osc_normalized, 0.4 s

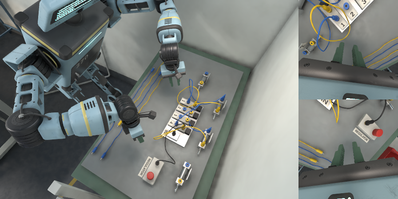R 580 -245 152, 26 -6 -96, 75 -62 24, 23. L 588 93 148, 23 0 -97, -82 -54 -19, 23. Base. Camera 765 -467 939, -27 44 -86, 87 49 -1

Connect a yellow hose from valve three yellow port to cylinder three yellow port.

[-0.217, 0.123, -0.006, -0.474, 0.306, 0.295, 0.58, -0.236, 0.565, 0.003, 0.502, 0.261, -0.262, 0.57, 0.000, 0.000, 0.000]
